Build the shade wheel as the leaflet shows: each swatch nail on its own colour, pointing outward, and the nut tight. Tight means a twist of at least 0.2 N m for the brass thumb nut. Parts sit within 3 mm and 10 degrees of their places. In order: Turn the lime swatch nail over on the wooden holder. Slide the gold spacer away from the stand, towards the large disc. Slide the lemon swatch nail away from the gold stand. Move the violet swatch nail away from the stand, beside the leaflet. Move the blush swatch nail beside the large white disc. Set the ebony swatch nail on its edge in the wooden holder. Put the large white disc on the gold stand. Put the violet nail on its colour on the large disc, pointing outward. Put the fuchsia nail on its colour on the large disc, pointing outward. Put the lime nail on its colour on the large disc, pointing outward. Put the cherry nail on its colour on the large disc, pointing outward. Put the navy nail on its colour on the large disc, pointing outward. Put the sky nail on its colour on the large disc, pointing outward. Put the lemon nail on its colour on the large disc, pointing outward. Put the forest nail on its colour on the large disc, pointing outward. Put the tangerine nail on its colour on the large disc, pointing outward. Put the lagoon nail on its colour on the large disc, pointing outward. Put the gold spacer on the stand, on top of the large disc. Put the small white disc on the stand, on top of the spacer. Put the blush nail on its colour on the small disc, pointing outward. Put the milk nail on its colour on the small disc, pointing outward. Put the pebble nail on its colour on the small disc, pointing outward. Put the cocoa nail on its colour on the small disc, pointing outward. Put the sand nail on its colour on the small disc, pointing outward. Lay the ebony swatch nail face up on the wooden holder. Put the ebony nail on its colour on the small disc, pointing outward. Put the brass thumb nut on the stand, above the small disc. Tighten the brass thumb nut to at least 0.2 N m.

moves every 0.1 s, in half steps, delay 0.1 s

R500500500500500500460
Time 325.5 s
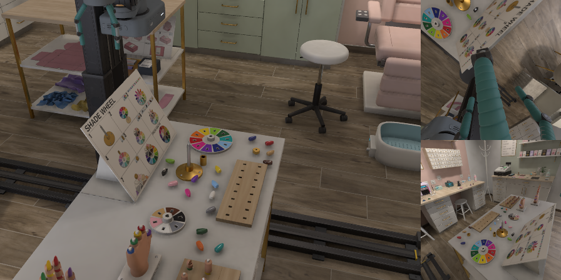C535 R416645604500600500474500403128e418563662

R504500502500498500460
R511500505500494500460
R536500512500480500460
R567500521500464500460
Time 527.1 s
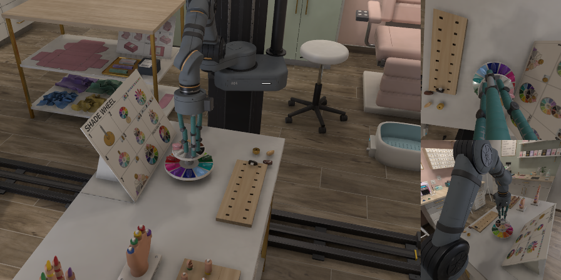C535 R492710547503599483426491433031e500612612

R606498536507494503500
R623500543509494504500
R626506545510494502500
R626514545512492503500
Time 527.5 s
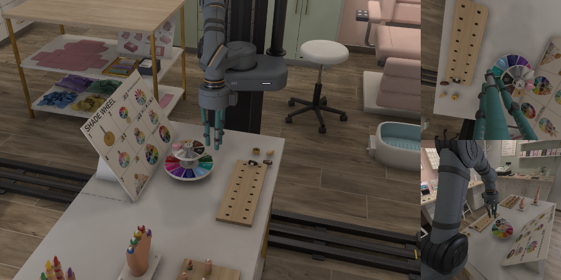C535 R515710555501599489429493430031e513608615

R626540547513492501500
R626568547511492500500
R616586543510492502500
R603588538508494501500
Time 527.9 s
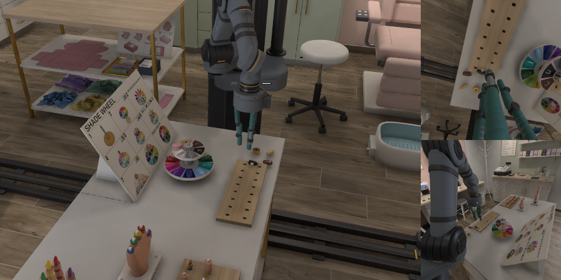C535 R542721565500600496433497426031e529611610

R571574527504496500500
R538552513503498499500
R513526505
hold
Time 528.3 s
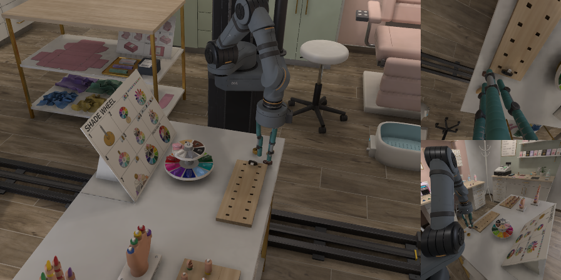C535 R556735570499600500435499424031e539617604

hold
hold
R498508499501498498500
R496518498
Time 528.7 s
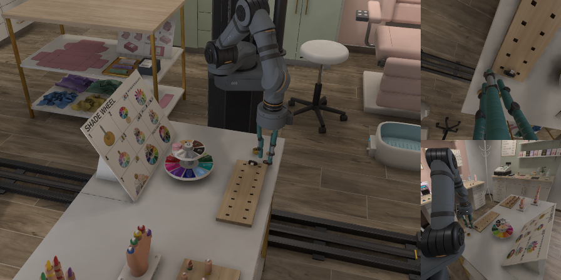C535 R556735570500600500435500424031e538617604

R496522498
R498520499498500499469
R500514500e499512497
Re497506501
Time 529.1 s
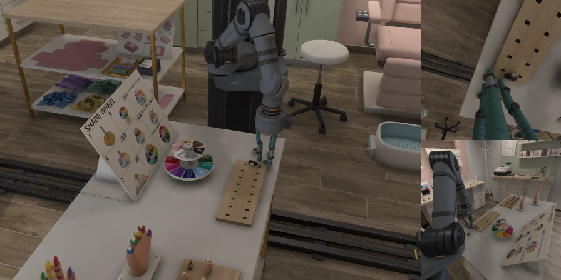C535 R555739570500600500436500423030e539619602

hold
R499504502
hold
hold
